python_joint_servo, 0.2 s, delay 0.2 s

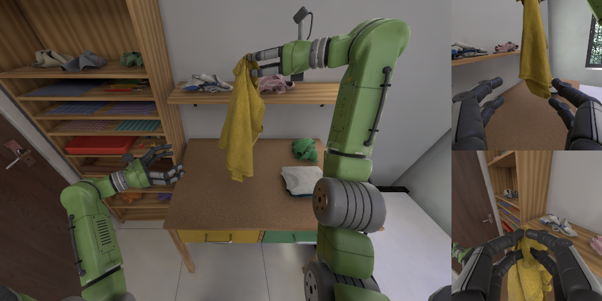R joints 11 34 85 31 97 -111 99, 622 -78 1430, 57 78 -25, 81 -59 0, 0, tips 18 -10 145, 18 5 143, -18 8 144, -18 -7 144. L joints 32 -36 89 64 121 -106 51, 522 174 1157, 58 -82 -2, -81 -57 -15, 80, tips 19 48 146, 18 -48 146, -18 -47 147, -18 48 146. Torso joints 684. Base. Head 0 40. Camera 118 0 1540, 76 0 -65, 0 -100 0
right.servo_j([0.194, 0.596, 1.487, 0.549, 1.701, -1.934, 1.737])
right.gripper.move(0.000)
right.move_thumb(0.018, -0.010, 0.145)
right.move_index(0.018, 0.005, 0.143)
right.move_middle(-0.018, 0.008, 0.144)
right.move_ring(-0.018, -0.007, 0.144)
left.servo_j([0.552, -0.626, 1.547, 1.112, 2.107, -1.847, 0.893])
left.gripper.move(0.080)
left.move_thumb(0.019, 0.048, 0.146)
left.move_index(0.018, -0.048, 0.146)
left.move_middle(-0.018, -0.047, 0.147)
left.move_ring(-0.018, 0.048, 0.146)
torso.move(0.684)
base.move(0.000, 0.000, 0.000)
head.move(-0.001, 0.701)

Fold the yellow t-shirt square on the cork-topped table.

right.move_thumb(0.018, 0.011, 0.134)
right.move_index(0.018, -0.022, 0.126)
right.move_middle(-0.018, -0.021, 0.127)
right.move_ring(-0.018, 0.022, 0.126)
left.servo_j([0.554, -0.653, 1.537, 1.082, 2.125, -1.836, 0.975])
left.move_index(0.018, -0.047, 0.146)
left.move_middle(-0.018, -0.048, 0.147)
head.move(-0.001, 0.704)
